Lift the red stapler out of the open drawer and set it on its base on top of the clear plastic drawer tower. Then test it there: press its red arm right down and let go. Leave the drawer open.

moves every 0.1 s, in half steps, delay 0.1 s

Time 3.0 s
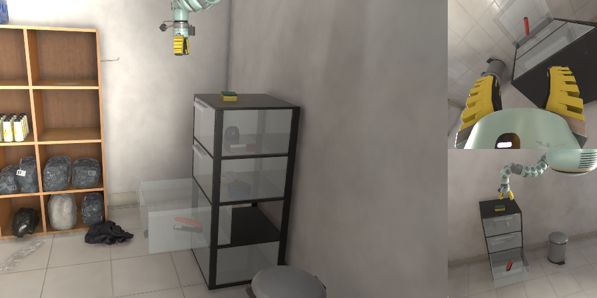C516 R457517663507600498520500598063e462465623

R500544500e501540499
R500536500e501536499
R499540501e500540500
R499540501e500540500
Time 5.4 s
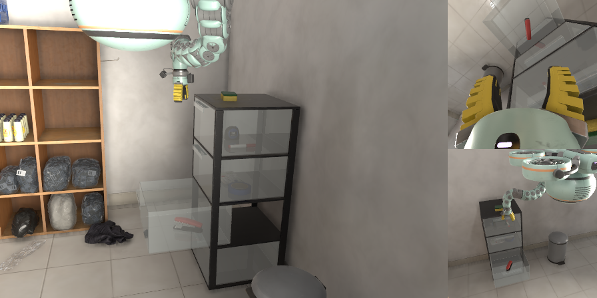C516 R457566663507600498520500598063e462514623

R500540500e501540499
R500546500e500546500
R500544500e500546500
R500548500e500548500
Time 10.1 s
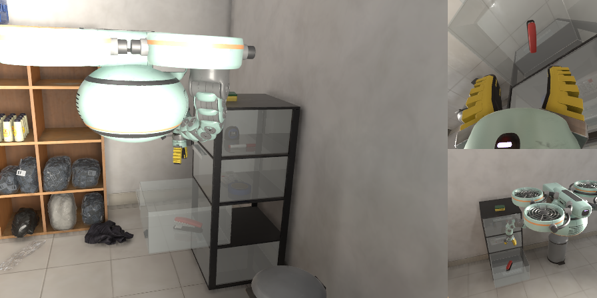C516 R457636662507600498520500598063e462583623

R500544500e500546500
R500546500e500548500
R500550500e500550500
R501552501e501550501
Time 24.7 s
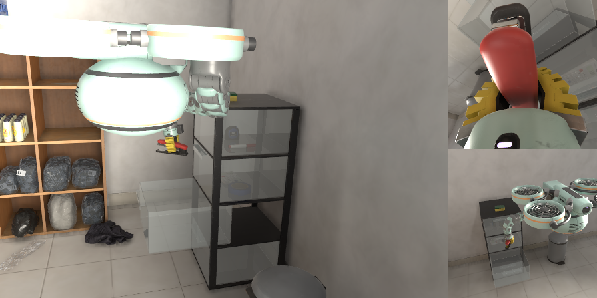C516 R450622664520598496522500598020e463563634

R499488501e499488501
R499478501e500478500
R500468500e500468500
R500462500e500462500
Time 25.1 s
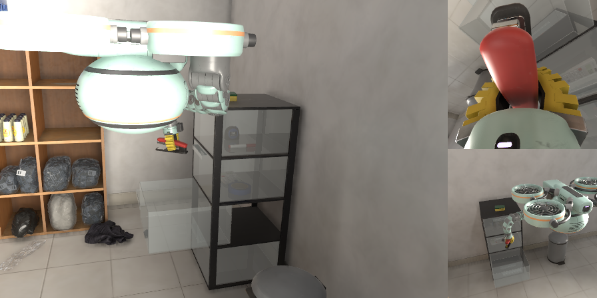C516 R450620664520598496522500598020e463561634

R500454500e500456500
R501448501e500454500
R501442501e500448500
R500444500e500448500
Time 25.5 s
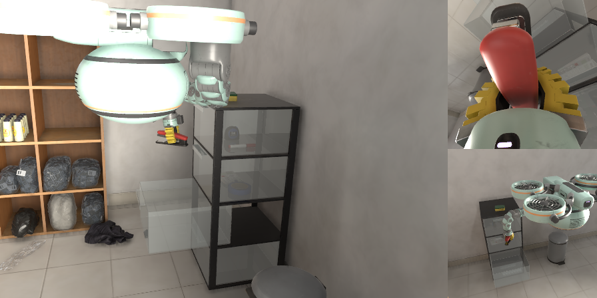C516 R450610664520598495522500598020e463552634

R499448501e500450500
R499456501e500456500
R500458500e499460501
R500456500e499458499
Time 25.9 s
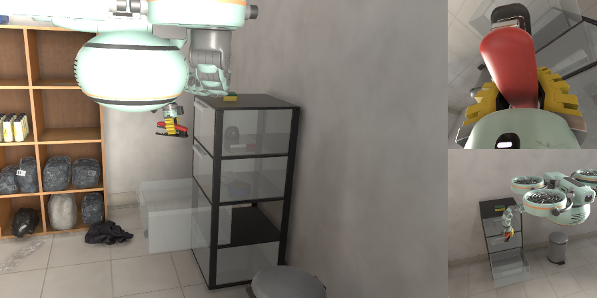C516 R450601664520598495522500598020e464543634

R500452500e500452500
R501452501e501450501
R500450500e500450500
R499450501e500452500
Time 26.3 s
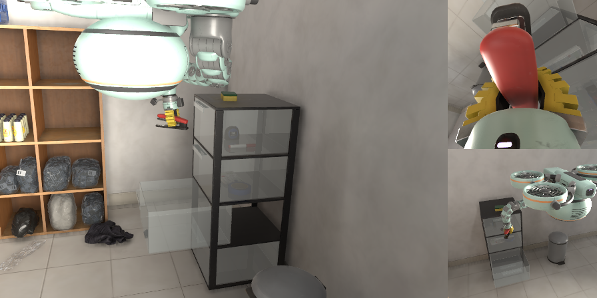C516 R450591664521598496522500598020e463534634

R499456501e499456501
R500454500e500456500
R500454500e500456500
R500458500e500458500
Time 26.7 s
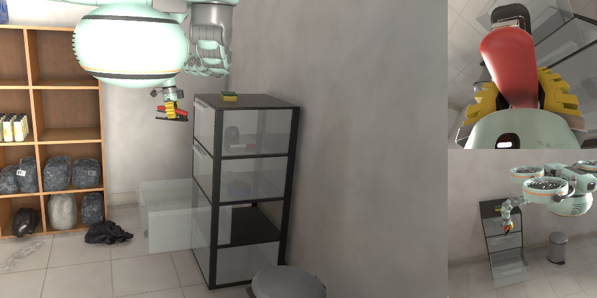C516 R450582663520598496522500598020e463524634

R501458501e499458501
R500452500e500454500
R500452500e500454500
R500454500e500454500
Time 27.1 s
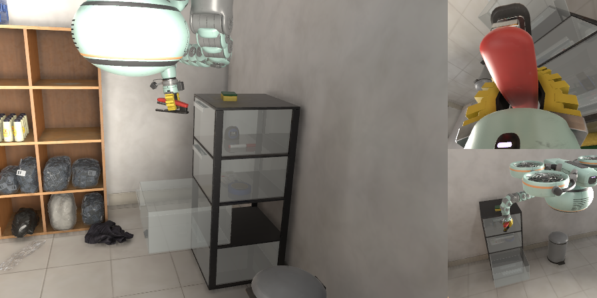C516 R450573664520598496522500598020e463516634

R500454500e499454501
R499452501e499452501
R499452501e499454501
R500456500e500456500
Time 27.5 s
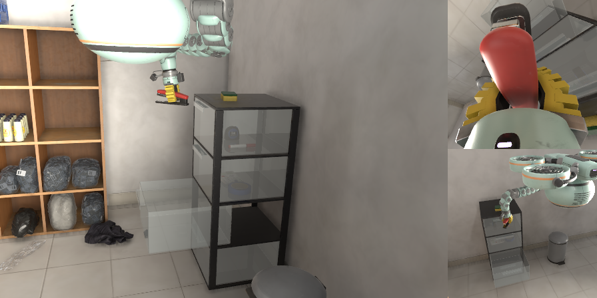C516 R450564664520598496522500598020e463507634

R500454500e500454500
R500452500e500452500
R500450503e500452500
R500452500e500454500
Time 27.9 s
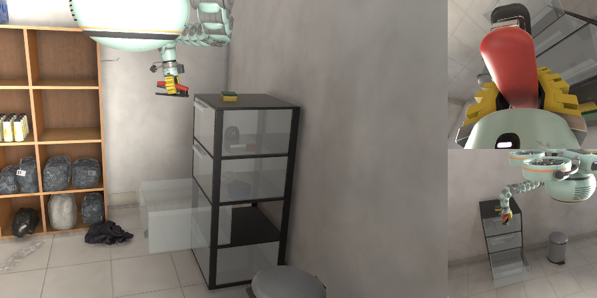C516 R450555664520598496522500598020e463497634

R500458500e500456500
R500464500e499458501
R500472500e499468501
R500482500e500480500
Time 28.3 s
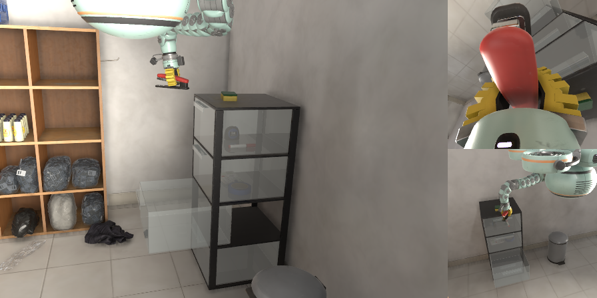C516 R450547664520598496522500598020e463489634

R500492500
hold
R500496500
hold
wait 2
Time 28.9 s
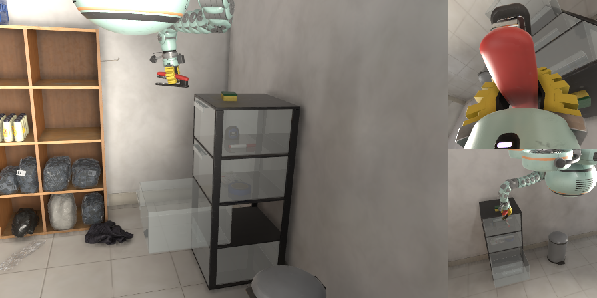C516 R450546664520598496522500598020e463486634

R517498505500498500500
R537498510500496500500
R570498519500494500500
R590498522500492500500
R607500527501490499500
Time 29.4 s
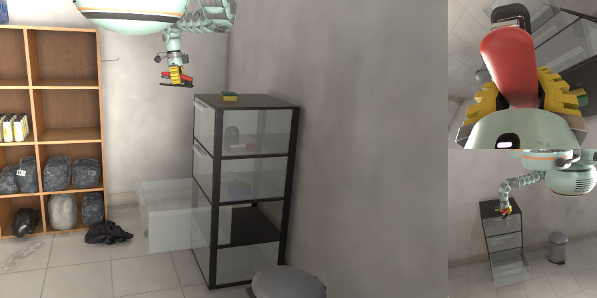C516 R457546665520598496519500598020e469486635

R611500528503490500500
R613500529503490500500
R612500524500490500500
R597500514500490500500e571478507
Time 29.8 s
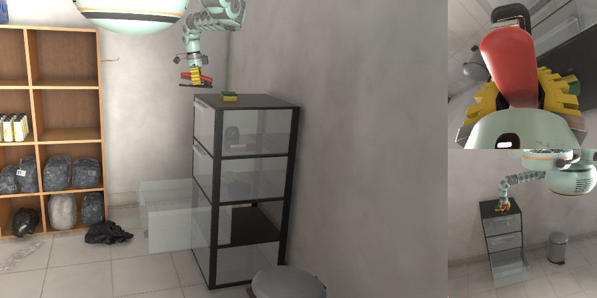C516 R479547670521598498513500599020e485483636

R581500505500490500500
R576500498501492499500
R578502494500492500500e539444512
R592500490500492497500e536444509
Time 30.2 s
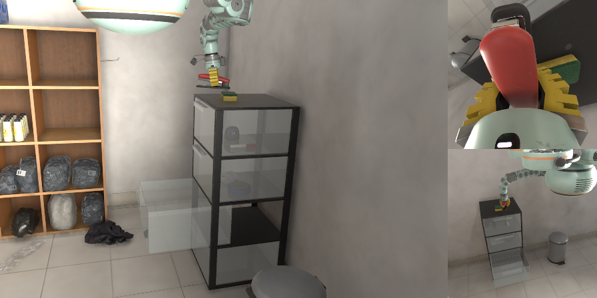C516 R496547672520598498506500600020e497479637

R600500487501492499500e545466496
R604500486501490499500e556482490
R601504486501490499500
R586512491501492499500
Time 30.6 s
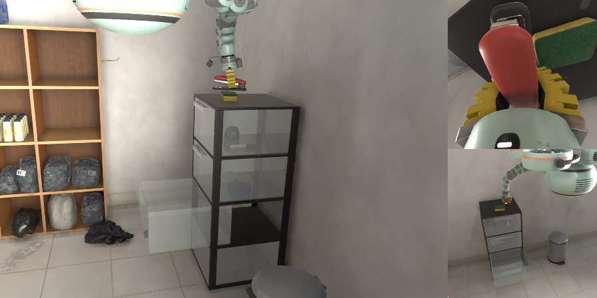C516 R516548669521598500500500600020e506471637

R561528491500494500500
R532542495
R511546500
R499542501
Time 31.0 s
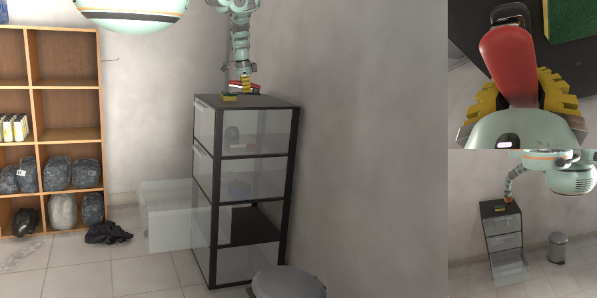C516 R529553667520598500496500600020e515474637

R499530501
R500514503
hold
hold
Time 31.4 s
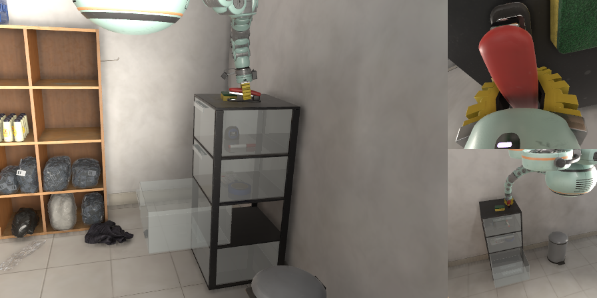C516 R529560667520598501495500600020e516479638

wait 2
R500500500
R499504501
R499508501
R499510501
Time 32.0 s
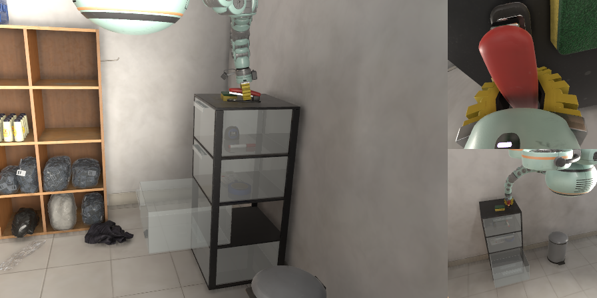C516 R529560667520598501495500600020e516479638

R500510500
R501510501
R500498500
hold
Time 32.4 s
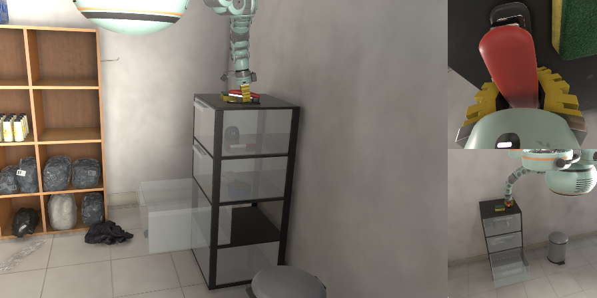C516 R529562667521598500495501600020e515481639

hold
hold
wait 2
R501500501500500500528
hold
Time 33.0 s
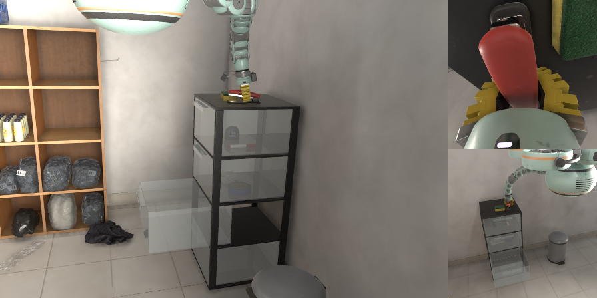C516 R529562667521598501495500600020e515481638

hold
hold
hold
hold
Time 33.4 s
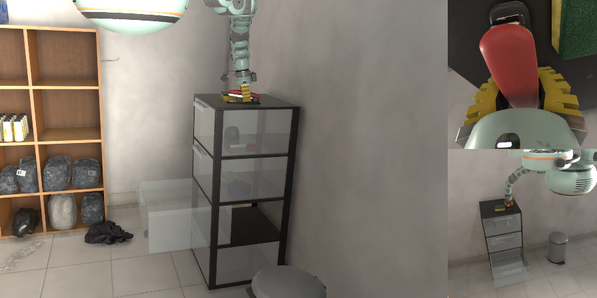C516 R529562667521598501495500600036e515481638

hold
hold
hold
R500488500502500504500
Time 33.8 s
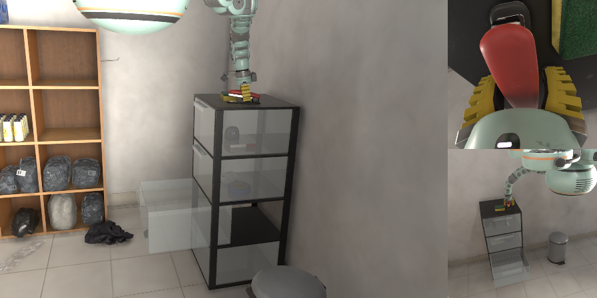C516 R529562667521598501495500600054e515481638

R500474500500500508500
R504454501500500517500
R500442503499500524460
R490442499499500524460
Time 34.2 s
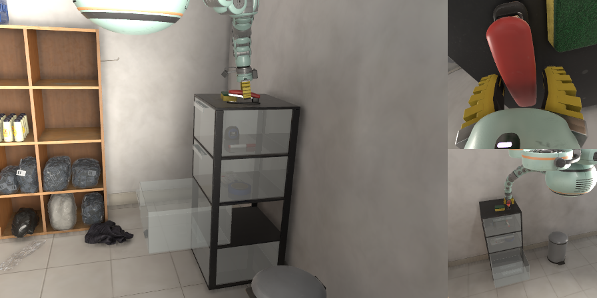C516 R529557667515599501496499600054e518477637

R472450498499500521460
R449470496498500514500
R433490495497498509500e462482508
R435504493497498503460e444476519
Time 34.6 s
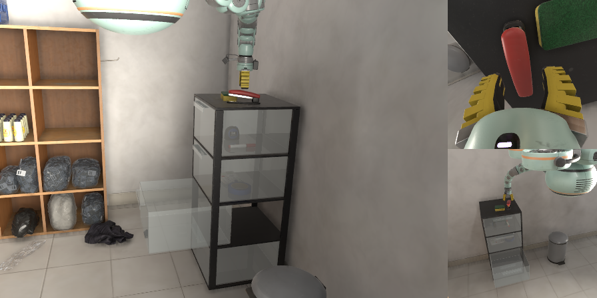C516 R524547667502600501496499600051e521472633

R453504497497500500460e450476518
R476500499500502500465e472490512
R489500500
hold
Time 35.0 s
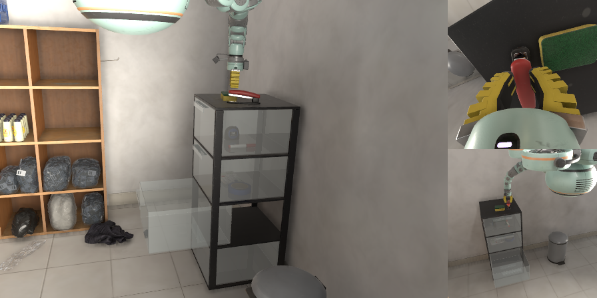C516 R514547667500600500496500600018e512468636

R500500500
hold
R500500500
hold
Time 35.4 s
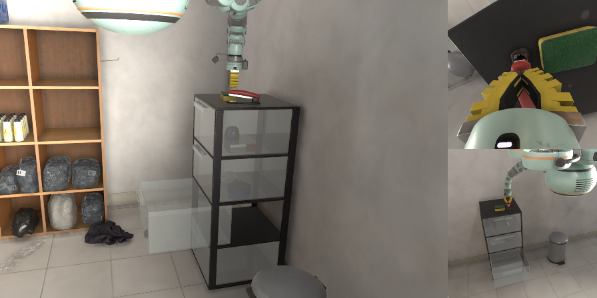C516 R514547667500600501496499600000e512468635

hold
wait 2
R494508497
R489514495
R489518495
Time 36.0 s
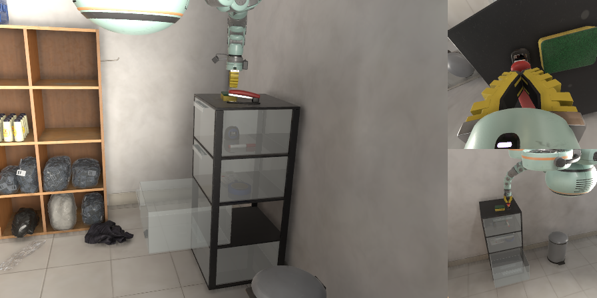C516 R514548667500600501496499600000e512468636

R493518496
R496520496
R496522496
R494524495
